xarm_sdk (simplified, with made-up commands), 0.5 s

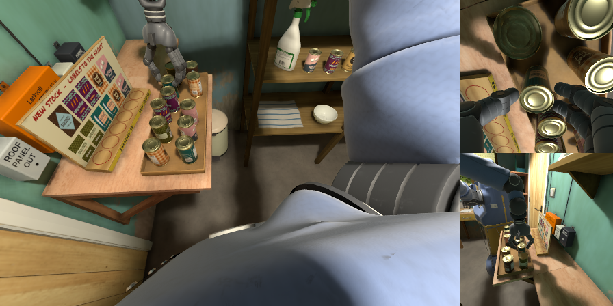R 765 -73 89, -16 14 -98, -65 -76 0, 53, tips 0 -39 176, 15 37 178, -15 37 178. Base. Camera 120 -34 500, 49 -23 -84, -42 -91 0
arm.set_servo_cartesian([765.0, -72.8, 89.3, -180.0, 12.3, -40.6])
arm.set_gripper_position(298)
arm.move_thumb(0.0, -38.6, 176.3)
arm.move_index(15.2, 37.3, 177.6)
arm.move_middle(-15.2, 37.3, 177.6)
base.move(0.0, 0.0, 0.0)

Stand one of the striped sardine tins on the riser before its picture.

arm.set_servo_cartesian([765.5, -72.5, 89.6, -180.0, 12.3, -40.6])
arm.set_gripper_position(247)
arm.move_thumb(0.0, -30.9, 175.5)
arm.move_index(15.2, 32.5, 177.6)
arm.move_middle(-15.2, 32.9, 177.3)
